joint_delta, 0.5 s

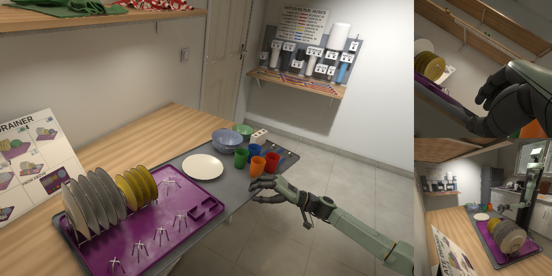R joints 41 -7 97 105 -32 -102, 588 -239 35, 86 -14 -48, 48 -9 87, 27, tips 27 31 149, 30 77 150, 8 77 150, -13 48 80. Torso joints 617. Base. Camera 717 543 726, 9 -85 -52, -98 -16 9

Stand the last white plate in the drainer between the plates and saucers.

R505556429541488453483t482509498i500499500m500500499r500500500 B500500500
